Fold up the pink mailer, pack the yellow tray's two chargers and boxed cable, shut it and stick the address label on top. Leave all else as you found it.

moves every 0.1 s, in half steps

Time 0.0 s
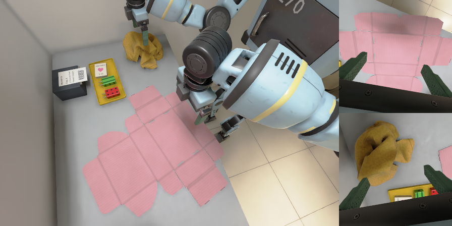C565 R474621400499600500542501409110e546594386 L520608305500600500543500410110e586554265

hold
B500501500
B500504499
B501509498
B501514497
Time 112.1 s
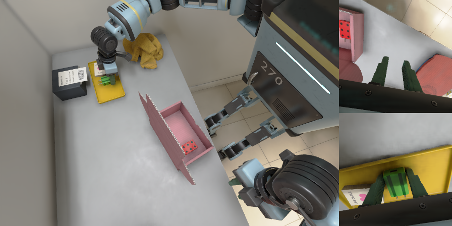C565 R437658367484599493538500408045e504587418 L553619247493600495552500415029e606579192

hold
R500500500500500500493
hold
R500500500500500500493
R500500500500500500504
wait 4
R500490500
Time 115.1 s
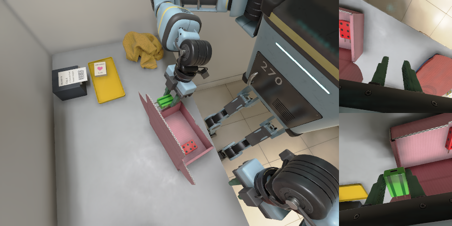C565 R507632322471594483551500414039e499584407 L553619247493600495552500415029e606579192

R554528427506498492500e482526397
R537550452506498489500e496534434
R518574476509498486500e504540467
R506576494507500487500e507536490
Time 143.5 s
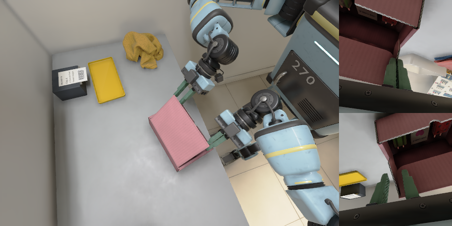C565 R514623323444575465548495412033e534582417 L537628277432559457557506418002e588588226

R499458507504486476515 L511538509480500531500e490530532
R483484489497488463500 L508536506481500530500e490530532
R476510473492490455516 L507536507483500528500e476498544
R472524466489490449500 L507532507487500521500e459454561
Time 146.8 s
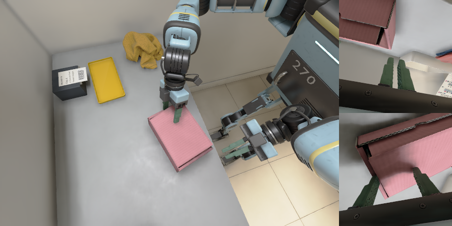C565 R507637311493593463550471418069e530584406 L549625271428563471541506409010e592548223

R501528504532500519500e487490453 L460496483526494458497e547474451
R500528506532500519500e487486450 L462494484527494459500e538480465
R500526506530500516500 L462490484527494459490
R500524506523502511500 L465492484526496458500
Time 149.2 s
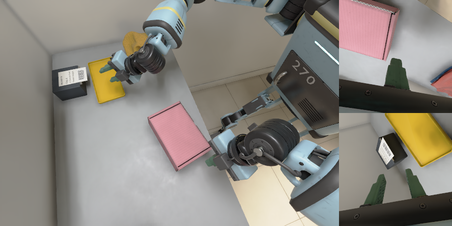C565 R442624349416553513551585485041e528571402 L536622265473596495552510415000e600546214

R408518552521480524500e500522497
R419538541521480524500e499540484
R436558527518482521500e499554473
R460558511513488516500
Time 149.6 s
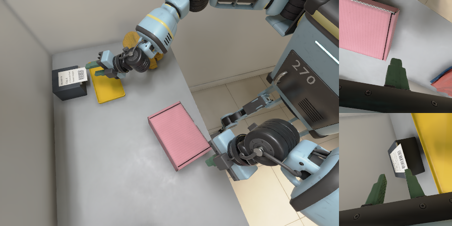C565 R425631358407536508537593506038e528578399 L536622265473596495552510415000e600545214

R482544501506492509500
R496524499501496504500
hold
hold
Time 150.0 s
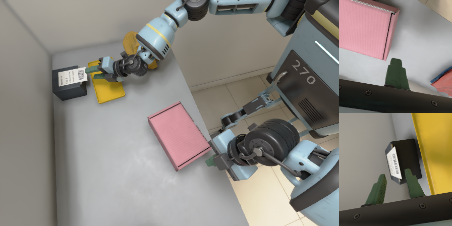C565 R422637358405532505532594511038e528583397 L536622265473596495552510415000e600545214

hold
R486506500
R473510501500500500497
R469512500
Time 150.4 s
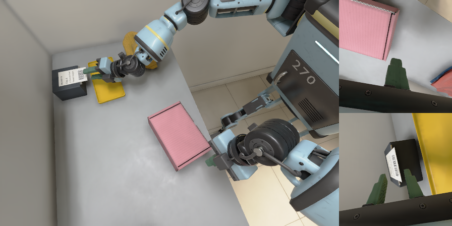C565 R419638359405532506532594511035e528585394 L536622265473596495552510415000e600545214

R467512501
R466512500
R469510500
R483508500
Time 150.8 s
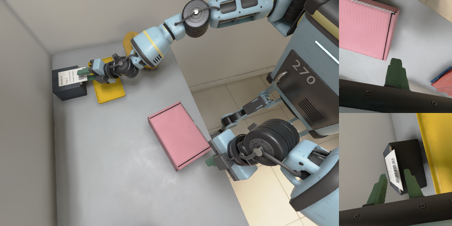C565 R412640359405532505532594511035e529591383 L536622265473596495552510415000e600545214

hold
R499500501
R499498501500500500495
R500500500
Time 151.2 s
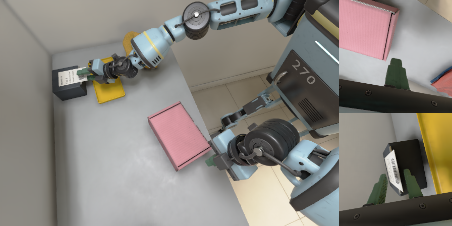C565 R412640359405532505533594511030e529592382 L536622265473596495552510415000e600545214

R500500500500500500495
R500500500500500500495
hold
R500500500500500500495
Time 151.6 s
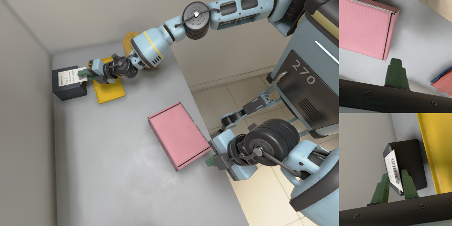C565 R412640359405532505533594511020e529592382 L536622265473596495552510415000e600545214

hold
R500500500500500500495
hold
R500500500500500500495
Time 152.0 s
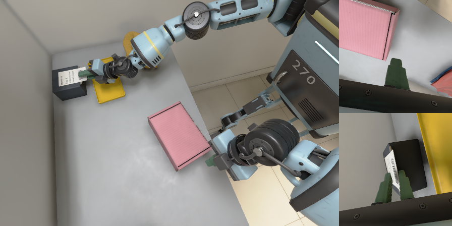C565 R412640359405532505533594511010e529592382 L536622265473596495552510415000e600545214

hold
R501500501500500500497
hold
R500500500500500500497
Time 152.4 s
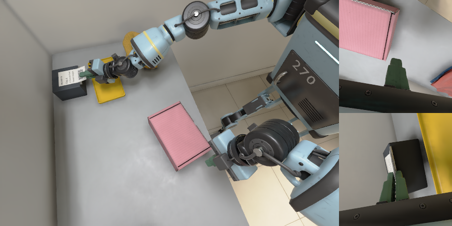C565 R411640359405532505532594511001e529591382 L536622265473596495552510415000e600545214

hold
hold
hold
hold
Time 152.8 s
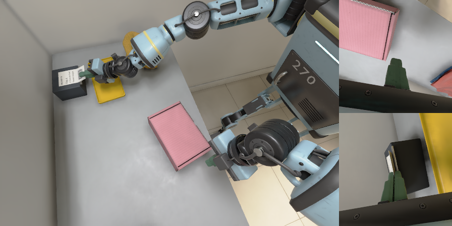C565 R411639359405531505532594510000e529591382 L536622265473596495552510415000e600546214

R508502503
R514492506 L499500501
R525468509
R535440510e490434572
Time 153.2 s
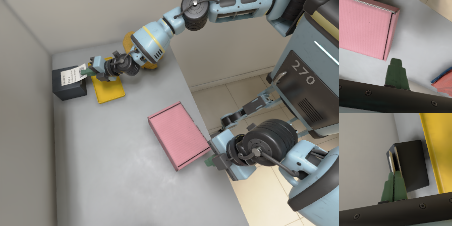C565 R415635360405532505532594511000e528587389 L535622265473596495552510415000e600546214

R538424502
R547430487499498501500
R565456469497496506500
R585480458497494508500
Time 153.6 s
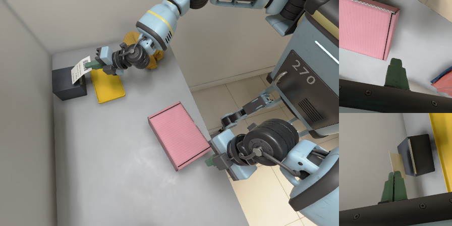C565 R427624356404529503530595510000e528575403 L536622265473596495552510415000e600546214

R595494451497494508500e507494533
R596496449496494510500e504496518
R596500447496494510500e503502511
R596500449496494510500e501506504
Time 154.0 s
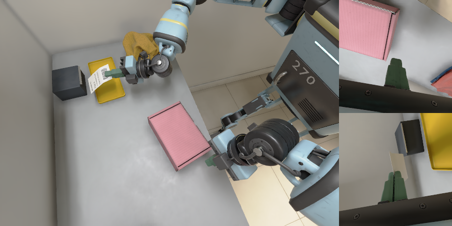C565 R445623347403524499523597508000e529574408 L536622265473596495552510415000e600546214

R596502449496494507500e499510493
R596500449494494508500e499512490
R598502448496494510500e496516479
R598502448496494510500
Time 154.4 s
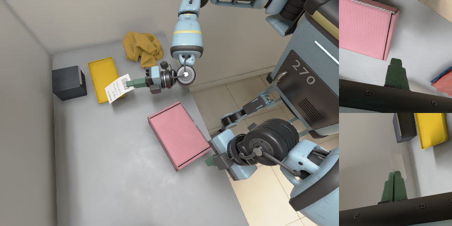C565 R469623335402516493516599506000e529577406 L536622265473596495552510415000e600546214

R596500449497494508500
R596500449497494508500
R596500449496494510500e495524449
R596500449496494510500e495524441
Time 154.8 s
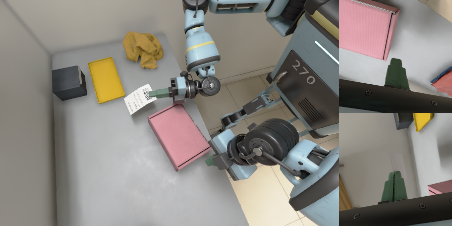C565 R489623324401510488509600504000e528582398 L536622265473596495552510415000e600546214

R596500449496494510500e497528438
R596502449496494510500e502534431
R594502449497494508500e507544434
R589506448496494507500e523582452
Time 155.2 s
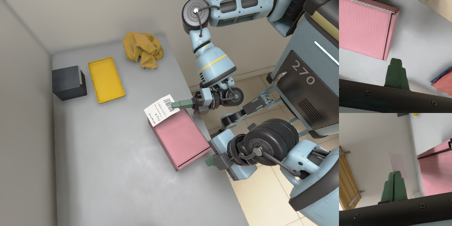C565 R510624312401503483503600501000e528589384 L536622265473596495552510415000e600546214

R581514440497496506500e541616462
R565524435499498504500e552616459
R547524442e548588461
R528518458e534554472
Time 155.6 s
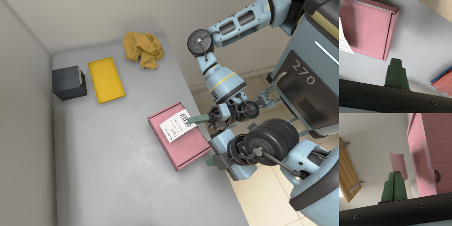C565 R523628300402500482500600500000e538611375 L536622265473596495552510415000e600546214

R513512479e520528486
hold
hold
R500500500
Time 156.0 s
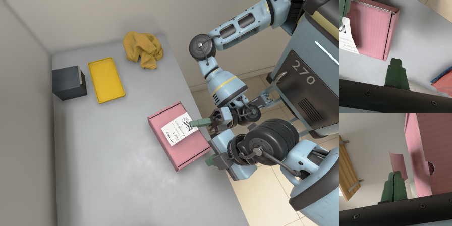C565 R523629298402500482500600500000e540615374 L536622265473596495552510415000e600546214

hold
R500512497e508514503 L493502507
R500524497e520530509 L482504515
R500532497e527538513 L465510530
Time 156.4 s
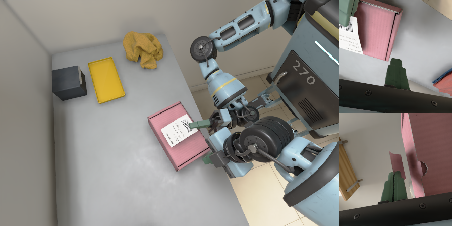C565 R524632298402500482500600500000e542618374 L533623267473596495552510415000e598546215

R500530497e527536513 L450512544
R501520499e517524509 L442516552500502500500
R500508500 L439514552
L439514552e456522563
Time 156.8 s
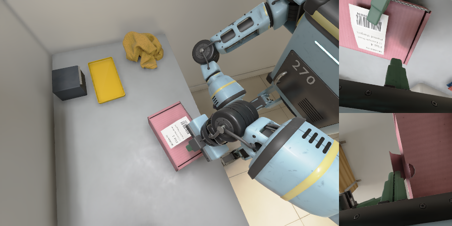C565 R524636298402500482500600500000e546623376 L520626278473596495552510415000e588550227

L439516552501502501500e460522565
L447526549
L457536542
L472546531
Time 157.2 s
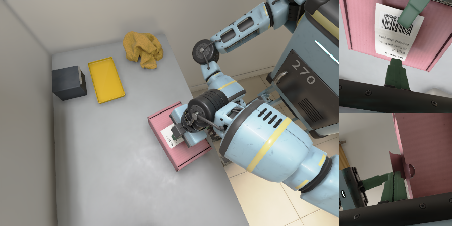C565 R524636298402500482500600500000e546623376 L510632288473596496551510414000e581556240

L483548520
L493544510
L497536506
L499524501
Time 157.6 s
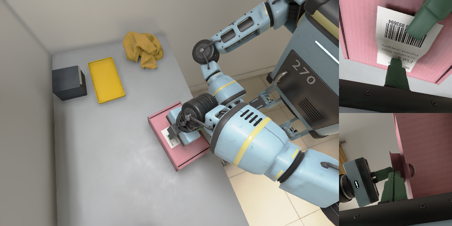C565 R524636298402500482500600500000e546623376 L508641290473596496551511414000e578563244

L500516500
hold
hold
hold
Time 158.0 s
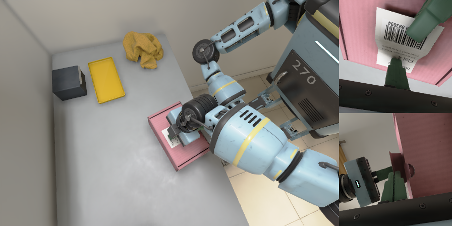C565 R523636298402500482500600501000e546623376 L508641290472596496551511415000e578564244

R500498500499500501513
hold
hold
hold
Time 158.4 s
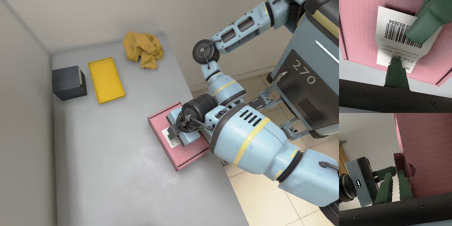C565 R524636298402500482500600500013e546623376 L508641290472596496551511415000e578564244

hold
hold
R503500500
R510500501e506510503
R523496506e516520507 Le499498504
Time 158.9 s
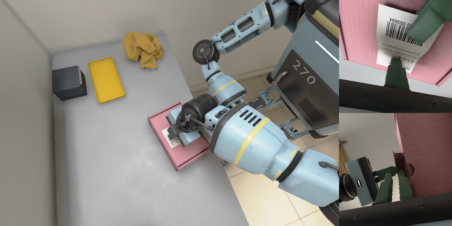C565 R524636298402500482500600500013e546624376 L508641290472596496551511414000e578564244

R537492509500498497500e523528511
R531482523504500493500e523526526
R505472545510500484500e514520551
R480462565513500479505e510514575
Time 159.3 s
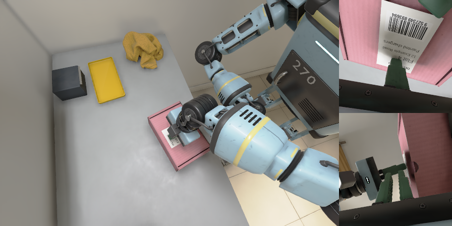C565 R530632303402506482506600503013e550629382 L508641290472596496551511415000e578563245

R467462575513500479500e517514585
R459464578511500480513e525512588
R452468582510500482500e519500588
R450472586510500484513
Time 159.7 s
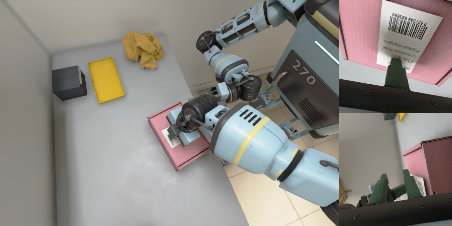C565 R522624320404523483521597512031e554631401 L508641290472596496551511415000e578563244

R450472586509500486500
R450472583509500486512 L504502501
R450474583509502486500 L514486506
R457476573509502486504 L528480514
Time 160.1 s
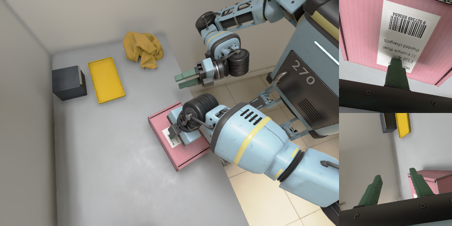C565 R511618338407535485532593519056e552620420 L510640290473596496551511414000e578562244

R471480554506500489500e496448555 L537488520
R483488531 L537508520
R493496513501500499500 L521524513
L508526506
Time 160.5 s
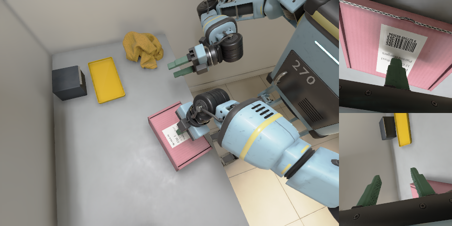C565 R507615346409540486536591521060e552613428 L516641294472596495551511415000e579561243

hold
R499502499 L507502504e500492503
L516486510
L527478516
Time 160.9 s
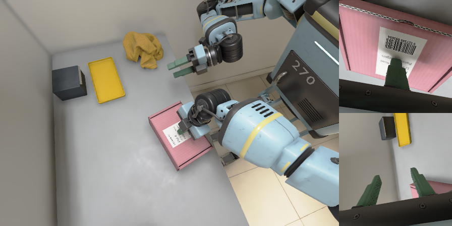C565 R507615346409540486537591521060e552613428 L517641295472596496551511415000e579559243

L537486520
L537508523
L523524514
L508526506
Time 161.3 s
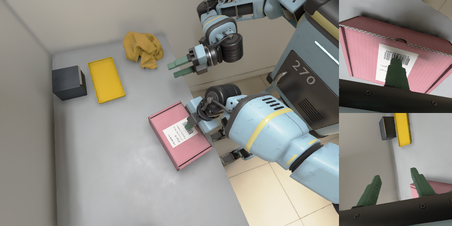C565 R507615346409540486536591521060e552613428 L524641299472596496551511414000e579558243

L501516501
L503504500
L504494499
L507476493499500499510e507474493
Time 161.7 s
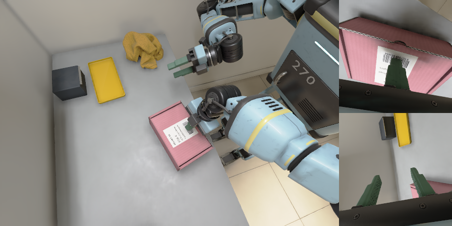C565 R507615346409540486537591521060e552613428 L525641299472596496551511415000e579558243

L513452484499500501507
L526440472497500506519
L541442456494500511500
L553450445491500514528
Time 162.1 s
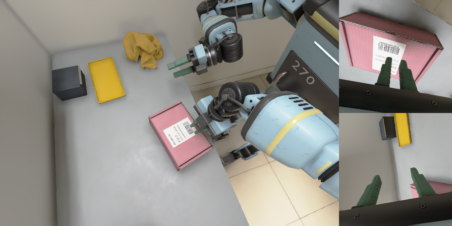C565 R507615346409540486536591521060e552613428 L530630293468595493550511414019e584548236

L557458441490500516500e545444449
L558464439489500517521
L558464442489500517500
L550470451491500514509
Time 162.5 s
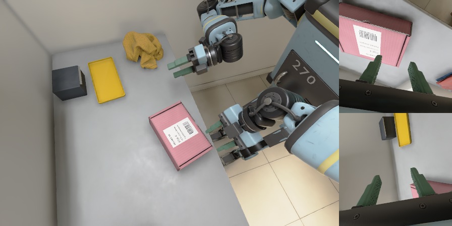C565 R507615346409540486536591521060e552613428 L543622281456589486549511413054e594538225

L534478463493500510500
L520488477
L509496492499500501500
hold
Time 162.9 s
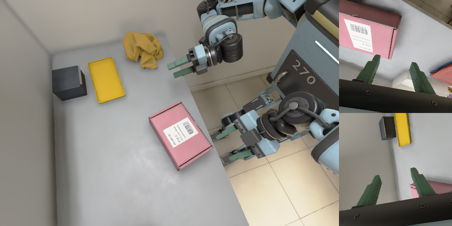C565 R507615346409540486536591521060e552613428 L548618275452586484548510413060e599535220

hold
hold
hold
hold
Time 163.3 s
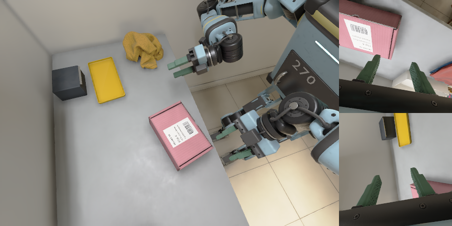C565 R507615346409540486536591521060e552613428 L548618275452586484548510413060e599536220

hold
hold
hold
hold
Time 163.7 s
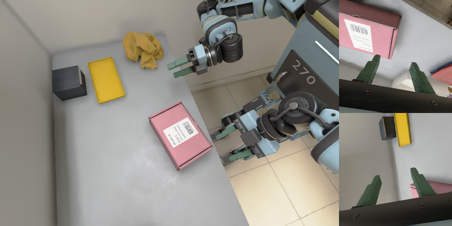C565 R507615346409540486536591521060e552613428 L548618275452586484548510413060e599536220

done
